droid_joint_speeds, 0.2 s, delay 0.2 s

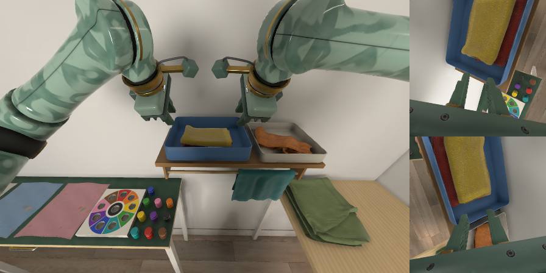R joints 123 35 -89 114 118 -103 22, 464 -97 1324, 58 9 -81, 82 -1 58, 31. L joints 96 27 -57 113 125 -141 37, 469 95 1322, 56 -11 -82, -83 1 -56, 28. Torso joints 431. Base. Head 0 34. Camera 126 0 1486, 83 0 -56, 0 -100 0

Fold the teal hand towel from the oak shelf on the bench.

[0.02, 0.04, 0.01, 0.05, 0.01, 0.00, 0.02, 0.72, 0.04, -0.01, -0.03, 0.02, 0.03, 0.00, 0.05, 0.74, 0.000, -0.048, -0.046, 0.00, 0.00, 0.00]
